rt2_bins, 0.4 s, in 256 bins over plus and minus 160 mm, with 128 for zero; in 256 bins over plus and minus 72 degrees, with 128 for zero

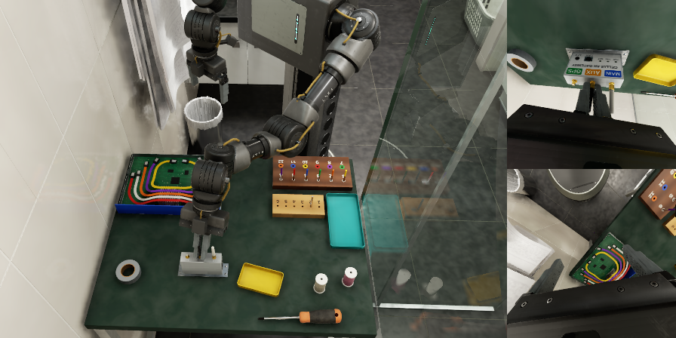R 456 12 236, 0 0 -100, 0 100 0, 110. L 797 305 90, 47 21 -86, -42 91 -1, 8. Camera 1111 763 1077, -47 -42 -77, -66 75 0

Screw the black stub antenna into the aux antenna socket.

0 128 128 128 128 128 128 0 128 128 128 128 128 102 255
